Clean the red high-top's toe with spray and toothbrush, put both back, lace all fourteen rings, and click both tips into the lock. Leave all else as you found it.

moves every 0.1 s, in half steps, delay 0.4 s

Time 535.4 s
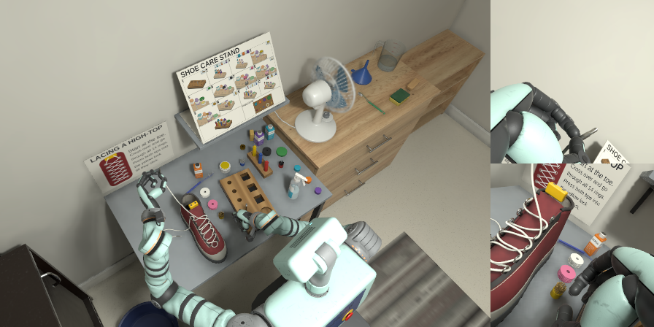C557 R503838401473596493442490581007t515526590i515553592m506537562e587847394 L446725390546490589589504455000t514469591i516456592m505463556e450803323

L440558453484506532500e500520478
L442558454484506532500e500514480
L445558458484508532500t501496498e501512485
L457566468484508532500i501504498m500500499e505516493
L471578477484506532500e510524500
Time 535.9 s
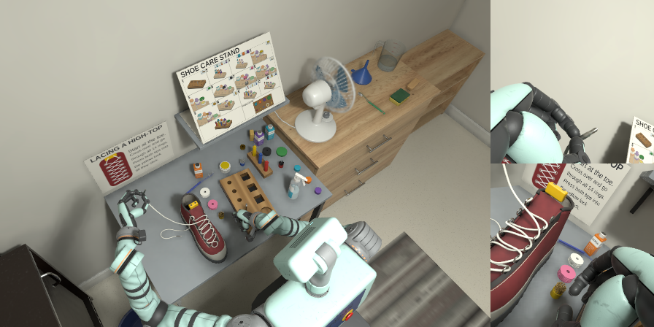C557 R503838401473596493442490581007t515526590i515553592m506537562e587847394 L432739378550519584581523446000t514469591i516456592m505463556e444805307

L483588487484506532500m500500498e515532505
L493594493484506532500e520538510
L497594496484506532500e521540514
R499498496505498503500 L502588500485506527500e524536518
R487494496516498511500 L513574506489504518500e525534524
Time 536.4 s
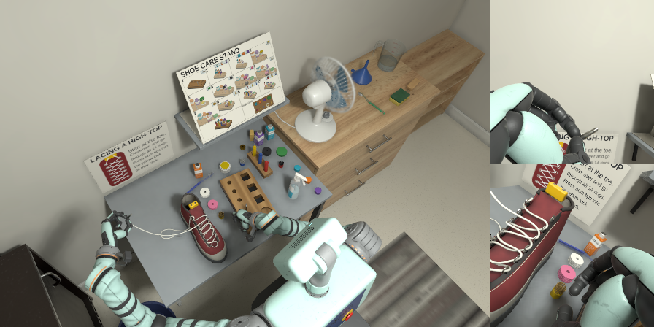C557 R503838401473596493442490581007t515526590i515553592m506537562e587847394 L419759370546546576568537437000t514469591i516456592m505463556e445811297

R477492498526496517500 L523558512496502509500
R473492499530496519500 L528552517497500505500i500503498
R473490497530496521500 L528550517497500505500t500497499i500502498m500500501
R473490497530494521500e501468549 L528552517498502502500m500500502
R473492497529494521500e499466547 L528552517498502502500
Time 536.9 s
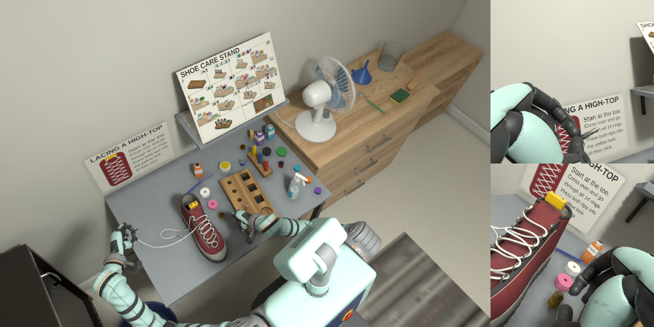C557 R501837402468595501442480579007t515526590i515553592m506537562e588846396 L420784370536565567555543429000t514469591i516457592m505463554e451823294

R473492499529496521500e495468540 L526552517497502505500
R473494499530496521500e492470534 L528550517
R473494499530496521500e490472531 L528550517498500502500e537526535
R471492497529494521500e485472527 L528552517499500504500e539524535
R471494499529494521500e482472524 L526552517497502505500e536520530
